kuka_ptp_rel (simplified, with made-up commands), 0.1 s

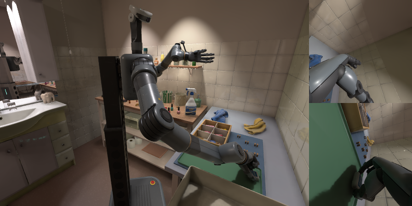R joints 0 65 -37 90 13 -3 2, 555 -428 32, 51 -32 -80, 64 77 10, 25, tips 15 16 123, 26 72 125, 6 44 71, -13 40 63. L joints 39 62 -10 137 -147 64 -21, 532 66 567, 59 -79 14, -79 -54 30, 96, tips 17 13 122, 29 -106 123, 6 -107 125, -18 -107 121. Torso joints 764. Base. Camera 32 -875 552, 13 94 -32, 99 -14 -1

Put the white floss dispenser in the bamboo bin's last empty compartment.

R: PTP_REL {A1 -0.41, A2 2.21, A3 0.52, A4 2.30, A5 0.54, A6 -0.80, A7 1.11}
R: GRIP(10.2)
